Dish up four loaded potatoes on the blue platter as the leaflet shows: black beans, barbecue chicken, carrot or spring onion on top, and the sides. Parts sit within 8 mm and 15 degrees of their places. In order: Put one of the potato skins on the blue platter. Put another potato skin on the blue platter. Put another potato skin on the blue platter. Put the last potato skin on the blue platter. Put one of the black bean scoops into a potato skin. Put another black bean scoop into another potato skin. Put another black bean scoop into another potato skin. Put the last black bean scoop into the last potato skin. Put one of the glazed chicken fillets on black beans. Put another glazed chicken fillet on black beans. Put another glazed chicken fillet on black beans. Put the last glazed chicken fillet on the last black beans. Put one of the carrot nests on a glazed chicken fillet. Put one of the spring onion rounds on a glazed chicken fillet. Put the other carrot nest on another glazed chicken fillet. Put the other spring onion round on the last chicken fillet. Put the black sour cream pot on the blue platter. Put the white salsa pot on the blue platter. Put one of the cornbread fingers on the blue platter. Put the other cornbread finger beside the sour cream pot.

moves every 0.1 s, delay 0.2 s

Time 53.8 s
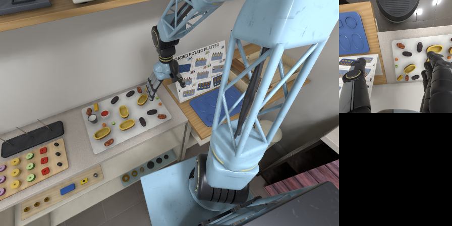C555 R496645384500600499406500465152t500408676i530590678m500590678r470590678e536502304

hold
R500502500
R500509500e500509500
R500518500e500518500
R500524500e500523501
R500526500e500523503
R501525500e500522502
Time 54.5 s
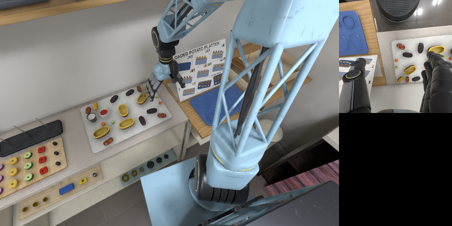C555 R496646384500600499406500465152t500408676i530590678m500590678r470590678e536501304

R501522500e500522500
R500520500e500521499
R500520500e500521499
R500516500e500520496
Re500513495
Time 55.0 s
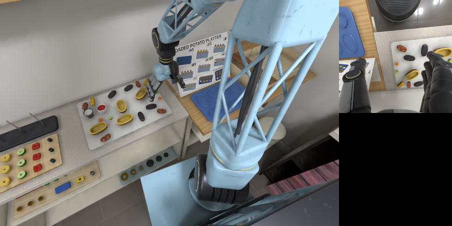C555 R497647384500600500406500465152t500408676i530590678m500590678r470590678e536503305

hold
hold
hold
hold
R497502502500502500500t500501500i500499500m500499500r500499500
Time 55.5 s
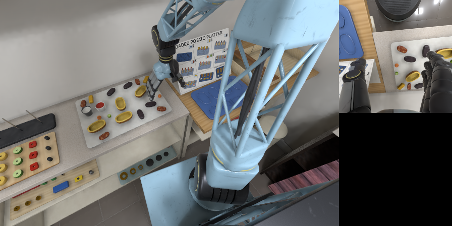C555 R497645384500600499406500466152t500408676i530590678m500590678r470590678e536502303

R493503505500504500500t500505500i500495500m500495500r500495500
R490505507500505500500t500508500i500492500m500492500r500492500
R489505508500506500500t500510500i500490500m500490500r500490500
R487506509500507500500t500510499i500490499m500490499r500490499
R485507511500509500500t500509499i500490499m500490499r500490499
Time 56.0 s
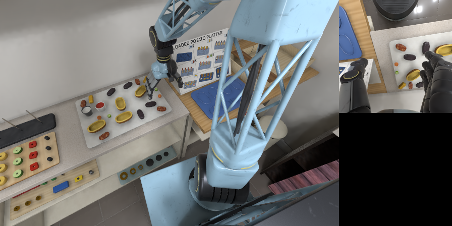C555 R494647386500600499404500471146t500414677i530583679m500583679r470583679e535503307

R482509513501510500500t500507500i500490500m500490500r500490500
R480510514501511500500t500506500i500489500m500489500r500489500
R479509515501512501500t500506500i500489500m500489500r500489500
R479509515500512501500t500507500i500488500m500488500r500488500
R479510515500512500500t500508499i500489500m500489500r500489500
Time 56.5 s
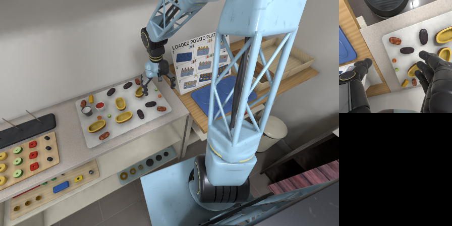C555 R484651393500600500400500491115t500427676i530565678m500565678r470565678e532507319

R479510516500512500500t500509499i500489500m500489500r500489500
R479510516501512500500t500509500i500489500m500489500r500489500
R479509515501512501500t500510500i500495500m500495500r500495500
R479510515501512501500t500510500i500496500m500496500r500496500
R479510515501512500500t500511500i500498500m500498500r500498500
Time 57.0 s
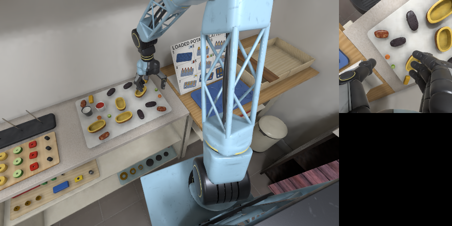C555 R474656401500600500401500511090t500437676i530550678m500550678r470550678e526512328

R479510516501512500500t500500499
R479509515501512500500t500507500i500494500m500494500r500494500
R482508513500511500500t500502500i500499500m500499500r500499500
R484507511500509501500t500505500
R486506510501507501500t500503500
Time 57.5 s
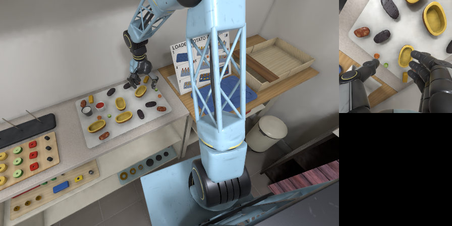C555 R463661409501600500405500532077t500446676i530546678m500546678r470546678e519518336

R489505508501506500500
R491504506500505500500
R493503505500504500500
hold
R499501501
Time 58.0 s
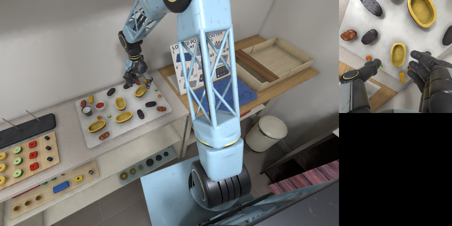C555 R457664413500600500410500544074t500450676i530547678m500547678r470547678e513522341

hold
hold
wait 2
R499506500t500503500i500498500m500498500r500498500
R498513500
R498522500500499500500t500501500i500499500m500499500r500499500
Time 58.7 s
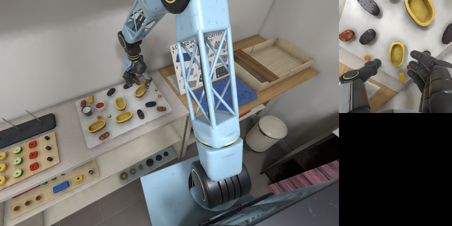C555 R456664414500600500410500544074t500450676i530547678m500547678r470547678e512523342

R498526500t500501500
R499527499t500504500i500498500m500498500r500498500
R499524500t500501500i500499500m500499500r500499500
R499518500t500504500i500495500m500495500r500495500
R499511500t500507500i500492500m500492500r500492500
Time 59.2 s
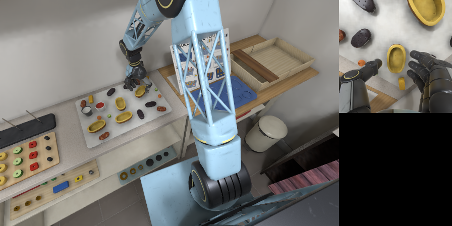C555 R455676413500600500410500544069t500453676i530545678m500545678r470545678e509528348

R500505500t500510500i500490500m500490500r500490500
Rt500512500i500489500m500489500r500489500
Rt500501500i500501500m500500499r500501500
Rt500502499i500501499m500499499r500501499
Rt500505498i500500499m500497499r500500499
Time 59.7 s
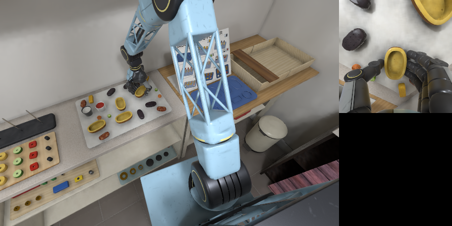C555 R455681414500600500410500544053t500461676i530534678m500537678r470534678e508530350

Rt500507498m500495499r500497499
Rt500507499i500496500m500494500r500496500
Rm500493499
R500498500
R500491500500499500500t500507499m500492499r500496500
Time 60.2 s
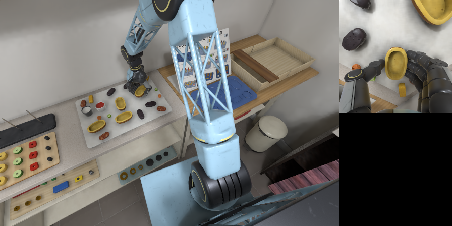C555 R455681414500600500410500544053t500462675i530535678m500538678r470535678e508530350

R502482499
R507472498500498500500m500493499
R516466495500496500500
R532471491500491500500
R547480488500487500500
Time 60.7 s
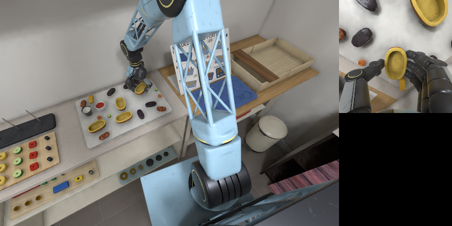C555 R457672413500600500409500541052t500461676i530534678m500537678r470534678e510526346

R555489487499485500500
R557494487499485500500
R557498487499485500500
R558498489500484499500
R559498491500484499500
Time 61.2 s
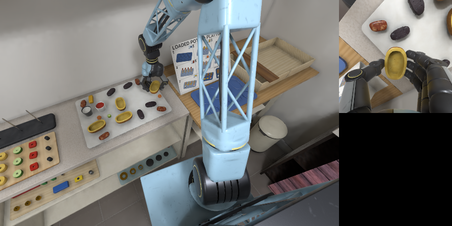C555 R482664407499600501402499518052t500461676i530534678m500537678r470534678e526516336

R559498493499484499500
R559498494499485499500
R559498496499485499500
R559498497500485499500
R559498499500484500500
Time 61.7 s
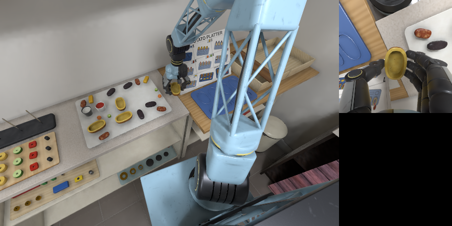C555 R512664403500600500401500490052t500461676i530534678m500537678r470534678e541511327

R559498500500484500500
R558499501500485499500
R551501502500487499500
R542504502499489499500
R530507502500492499500
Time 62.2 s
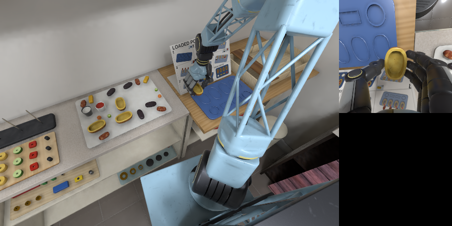C555 R545663403499600501408500460052t500461676i530534678m500537678r470534678e557510322

R518509501500495499500
R508506500
hold
hold
hold
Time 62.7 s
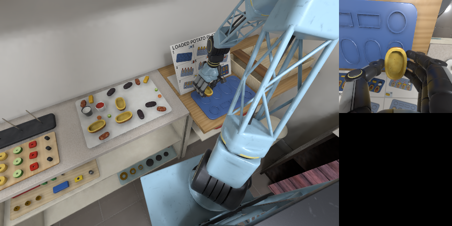C555 R554666403500600500412500453052t500461676i530534678m500537678r470534678e561512324

hold
R500508500500499500500
R500517500
R500525500500499500500
R500527500500499500500
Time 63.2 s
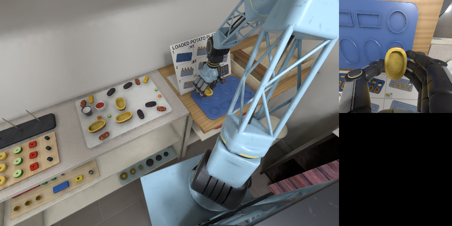C555 R554669403500600500412500452052t500461676i530534678m500537678r470534678e562513326

R500523499
R500516499t500506499m500495499r500498499
R500507499t500502500i500499500m500498500r500499500
R500503500t500499500i500501500m500501500r500501500
hold
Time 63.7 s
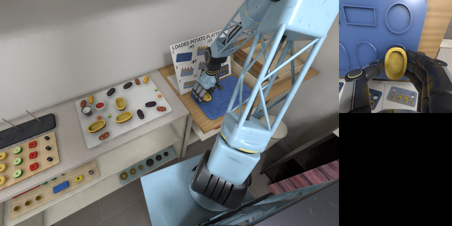C555 R554679403500600500413500451052t500461676i530534678m500537678r470534678e564517333

Rt500499500i500502500m500501500r500501500
Rt500499500m500501500r500501500
Rt500497500i500503500m500503500r500503500
Rt500493500i500507500m500506500r500508500
Rt500494500i500507500m500505500
Rt500497500m500503500
R500498500t500499500
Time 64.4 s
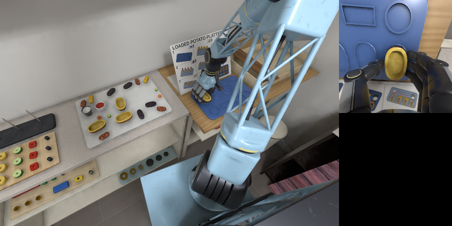C555 R554680403500600500413500451062t500456676i530539678m500542678r470540678e564518334

R500491500
R498483499
R490477496
R479475493t500498500i500502500m500501500r500502500
R464480488500499500500t500495500i500506500m500505500r500505500
